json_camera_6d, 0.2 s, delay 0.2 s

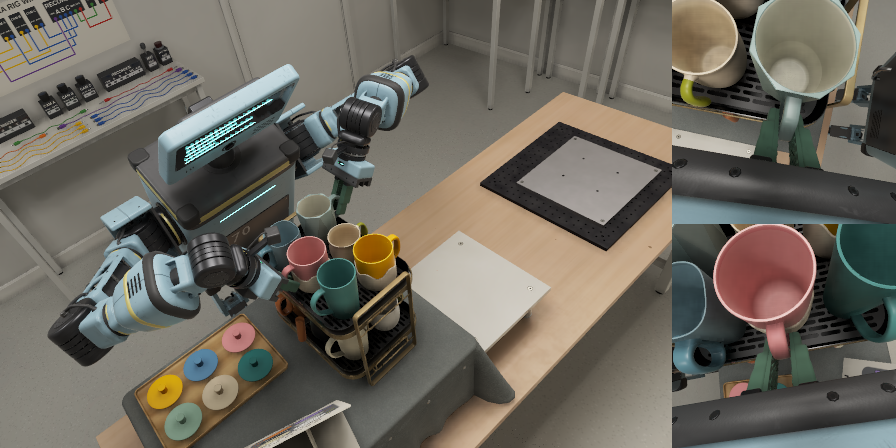R -92 117 989, 54 27 80, 67 44 -60, 14. L 5 -38 1127, -22 88 41, -65 -45 61, 12. Base. Camera 1237, -16 -70 -69
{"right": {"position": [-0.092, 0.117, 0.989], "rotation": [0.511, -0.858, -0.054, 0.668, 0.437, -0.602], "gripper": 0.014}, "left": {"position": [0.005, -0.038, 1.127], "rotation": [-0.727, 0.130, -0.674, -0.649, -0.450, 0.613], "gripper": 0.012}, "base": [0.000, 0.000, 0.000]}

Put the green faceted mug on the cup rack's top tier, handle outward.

{"right": {"position": [-0.092, 0.120, 0.993], "rotation": [0.511, -0.858, -0.055, 0.668, 0.436, -0.602], "gripper": 0.000}, "left": {"position": [0.006, -0.034, 1.131], "rotation": [-0.726, 0.128, -0.676, -0.650, -0.449, 0.613], "gripper": 0.000}, "base": [0.000, 0.000, 0.000]}
